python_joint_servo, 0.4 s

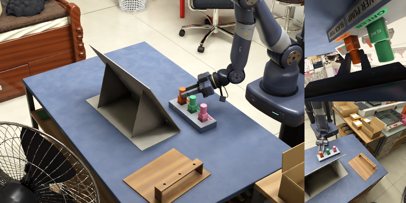R joints 15 43 132 -156 60 -2, 436 -187 83, 71 -57 -42, 63 78 0, 25. Torso joints 432. Base. Camera 1507 997 1150, -50 -65 -57, -79 61 -1
arm.servo_j([0.270, 0.744, 2.303, -2.714, 1.047, -0.042])
arm.gripper.move(0.025)
torso.move(0.432)
base.move(0.000, 0.000, 0.000)

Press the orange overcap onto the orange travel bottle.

arm.servo_j([0.269, 0.747, 2.301, -2.713, 1.047, -0.042])
arm.gripper.move(0.040)
